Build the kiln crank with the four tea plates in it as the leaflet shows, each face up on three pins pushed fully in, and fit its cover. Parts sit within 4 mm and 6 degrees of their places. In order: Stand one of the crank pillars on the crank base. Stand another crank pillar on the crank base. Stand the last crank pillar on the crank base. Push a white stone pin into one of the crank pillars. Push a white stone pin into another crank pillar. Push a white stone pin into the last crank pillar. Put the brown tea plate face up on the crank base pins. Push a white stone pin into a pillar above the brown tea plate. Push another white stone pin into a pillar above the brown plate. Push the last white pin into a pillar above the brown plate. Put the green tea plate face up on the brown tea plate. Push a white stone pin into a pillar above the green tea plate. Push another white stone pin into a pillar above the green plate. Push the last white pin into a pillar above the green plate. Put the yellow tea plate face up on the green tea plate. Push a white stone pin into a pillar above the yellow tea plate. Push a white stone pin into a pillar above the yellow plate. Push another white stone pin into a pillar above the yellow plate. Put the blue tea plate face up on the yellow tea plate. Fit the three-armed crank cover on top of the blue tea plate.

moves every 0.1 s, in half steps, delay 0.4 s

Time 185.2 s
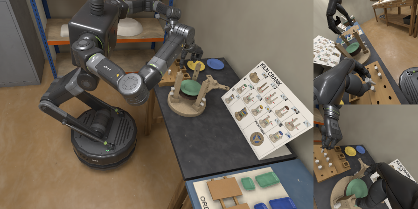C546 R552652467501600501570499571067t515505624i524585625m506588625r490540566l479539560e493634391 L537679529477596487466505594008t515466624i524444626m506443625r490457556l478458551e501650624

R457584589502464500500t500509500i500495500m500493500 L586496462468444570500e527522466
R471590587500468500500t500508500i500497500m500495500e541546552 L578514449468444570500
R482590580500474500500t500503500m500497500e536544556 L569526439470446568500
R491582565500480500500m500499500 L556538431473450563500
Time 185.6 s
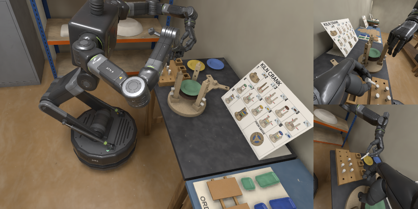C546 R535664484500600500546500589037t515519624i524570625m506573625r490540566l479539560e495639393 L558669526445567451431496572008t515466624i524444626m506443625r490457556l478459551e509653616

R495570548500486500500t500504499i499497499m500497499r500500499l500500499 L542544429478456553500
R498554526t500502500i500499500m500499500r500501500l500501500 L523544437484468538500
R499542510502498498500t500503500i500498500m500499500 L509536449491480523500
R498532500t500506498i500497499m500497499r500501498l500501498 L499522467496490512500
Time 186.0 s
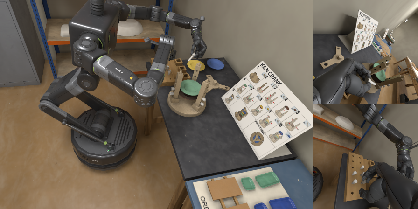C546 R529684503500600500525500597023t515527624i524565625m506566625r490540566l479539560e504649404 L575671513448521418417468545008t515466624i524444626m506443625r490457556l478459551e514659608

R498526498t500499500i500501500m501500500r500499500l500499500 L494512483
R498516500500500500500r500499501
R498510500m500502501l500500501
hold
